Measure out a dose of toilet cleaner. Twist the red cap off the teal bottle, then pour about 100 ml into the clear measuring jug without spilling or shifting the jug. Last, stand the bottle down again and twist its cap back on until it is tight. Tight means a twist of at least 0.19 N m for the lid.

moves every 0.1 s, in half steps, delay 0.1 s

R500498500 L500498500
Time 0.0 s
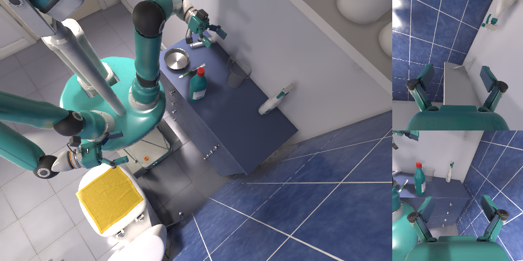C575 R449667280594512532534466412096e350623304 L533659384572507431564532570096e472618365

L502504504501498502500
L503512507501496508500
L507528516500490515500
L509544525502484523500
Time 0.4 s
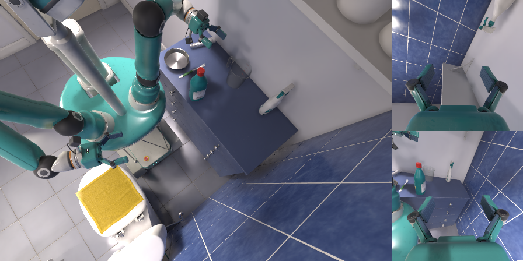C575 R449667280594512532534466412096e350623304 L533661385573510432561534571096e472618366

L509556531504482529500
L508562534503480531500
L503564536503478531500
L499564538506478532500
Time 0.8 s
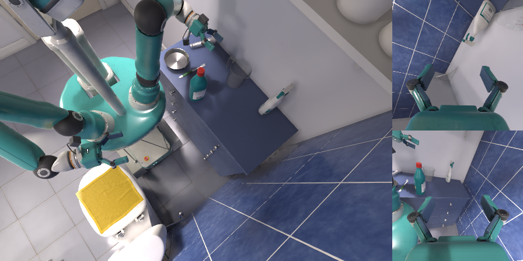C575 R449667280594512532534466412096e350623304 L535674392578527443542545579096e473618367

L496564539506478532500
L492562541506478532500
L486562543508476532500
L482562543508476532500
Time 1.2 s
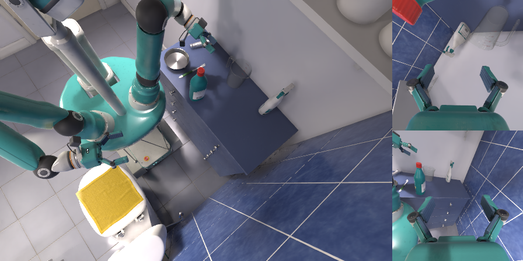C575 R449667280594512532534466412096e350623304 L534688401577548457517549586096e474618369

L477560543509476529500
L476558544509476529500
L470556546509476531500
L467554548511476530500
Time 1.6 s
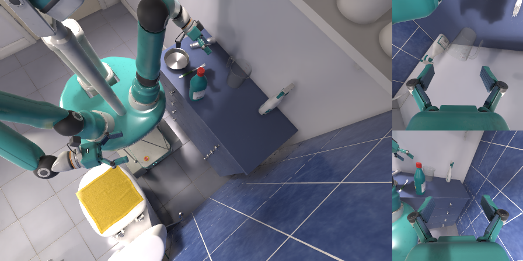C575 R449667280594512532534466412096e350623304 L529702410571566474491545589096e475619370

L463550549512474527500
L460548548512474527500
L456544548512476527500
L454542549514476527500
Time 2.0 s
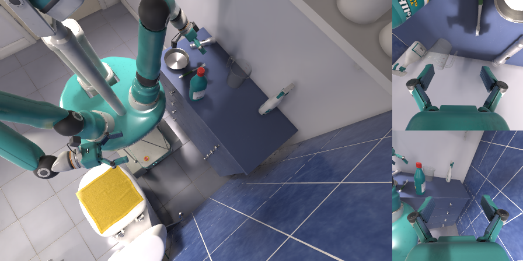C575 R449667280594512532534466412096e350623304 L520713421558581492466533588096e476619372

L452536550516476526500
L453530547516476526500
L461522539513480520500
L472514526510488513500
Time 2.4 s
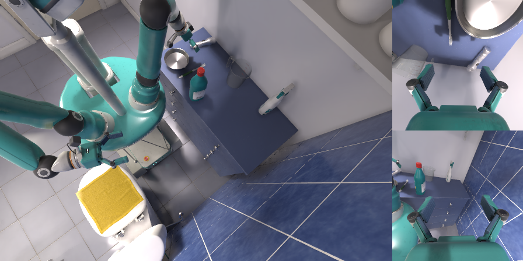C575 R449667280594512532534466412096e350623304 L510721431542590510446516583096e476619373

L484506514505494506500
L494502505503496503500
hold
hold
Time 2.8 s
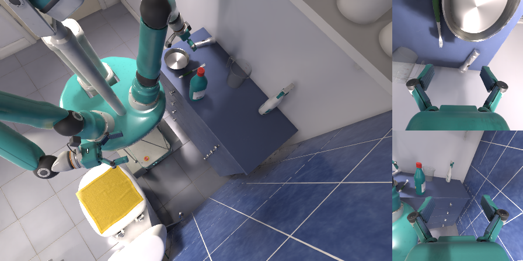C575 R449667280594512532534466412096e350623304 L507723434537591515441511580096e477619374

hold
hold
hold
L501496502
